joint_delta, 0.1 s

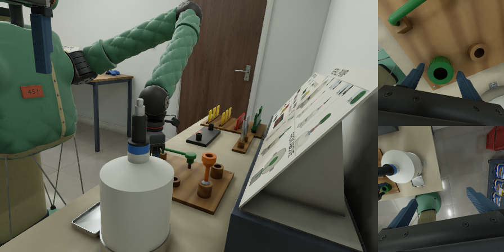R joints 136 67 -111 112 -66 103 -135, 624 -411 357, 0 0 -100, 0 -100 0, 110. L joints 123 20 -129 120 108 -54 130, 608 -6 40, -1 0 -100, 73 -69 -1, 73. Torso joints 486. Camera 928 -582 394, -32 90 -31, 93 36 10

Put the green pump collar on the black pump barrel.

R501501500501500500500500 L500500499502497502503500
